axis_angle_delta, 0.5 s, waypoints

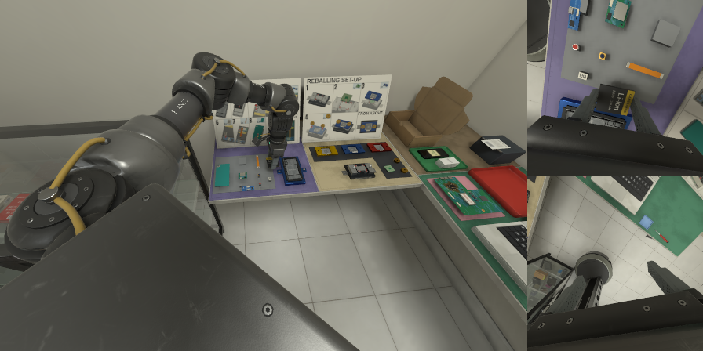R 461 -434 1228, 0 0 -100, 0 -100 0, 110. L 583 358 801, -6 8 -99, 67 74 2, 57. Base. Head 37 51. Camera 111 46 1391, 50 38 -77, 60 -80 0

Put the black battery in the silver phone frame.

right position: 0.1 0.0 0.0
left position: 3.5 -8.0 -1.0; rotation: -0.65 -0.36 -0.67 7.3; gripper: 4.8
base: 0.1 0.0 0.0
head: -0.1 0.0
